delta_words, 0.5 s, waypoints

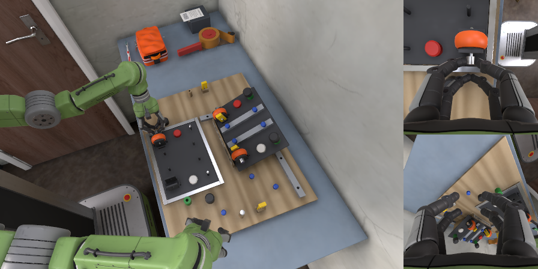R -36 679 74, 11 95 29, -93 0 36, 40, tips 18 -28 146, 18 28 146, -18 28 146, -18 -28 147. L -254 803 485, 11 95 -31, -94 0 -33, 8, tips 18 11 145, 18 -13 145, -18 -4 146, -18 5 145. Base. Camera 856, -7 87 49, 100 8 0

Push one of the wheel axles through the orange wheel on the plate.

R near 1 open 1t500500500i500500500m500500500r500500500 L right 1 down 2 near 2 tipaway 0 close 8t500472482i500541471m500541466r500459467 B500500500
